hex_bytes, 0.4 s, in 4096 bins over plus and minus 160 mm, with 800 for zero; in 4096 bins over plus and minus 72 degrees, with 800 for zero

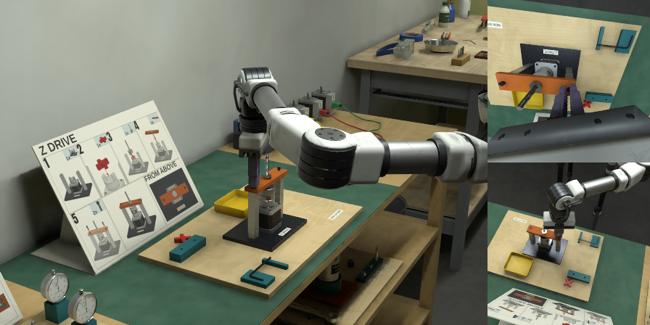R 24 598 1485, -1 100 0, -20 0 -98, 7. Base. Camera 761, 0 35 94, 100 0 0

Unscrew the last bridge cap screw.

7FF801800803809245FFE800800800
